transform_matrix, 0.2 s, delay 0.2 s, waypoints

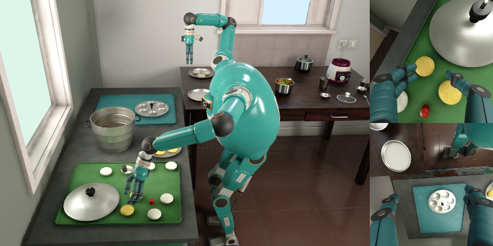R 245 -365 331, 0 0 -100, 0 100 0, 126, tips 0 -75 146, 12 74 147, -12 74 147. L 538 576 66, 39 29 -87, 39 -91 -13, 57, tips 0 38 146, 12 -37 147, -12 -36 147. Base. Camera 375 1651 1046, -5 -86 -51, -100 5 2
right matrix: -1.000 0.000 0.001 0.245 0.000 1.000 0.001 -0.365 -0.001 0.001 -1.000 0.331; gripper: 0.126; thumb: 0.000 -0.075 0.146; index: 0.012 0.074 0.147; middle: -0.012 0.074 0.147
left matrix: 0.834 0.390 0.390 0.538 0.292 -0.912 0.288 0.576 0.468 -0.126 -0.875 0.066; gripper: 0.057; thumb: 0.000 0.038 0.146; index: 0.012 -0.037 0.147; middle: -0.012 -0.036 0.147
base: 0.000 0.000 0.000

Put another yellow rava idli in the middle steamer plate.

right matrix: -1.000 0.000 0.000 0.245 0.000 1.000 0.000 -0.365 0.000 0.000 -1.000 0.331
left matrix: 0.792 0.456 0.407 0.553 0.342 -0.882 0.324 0.609 0.506 -0.117 -0.854 0.054
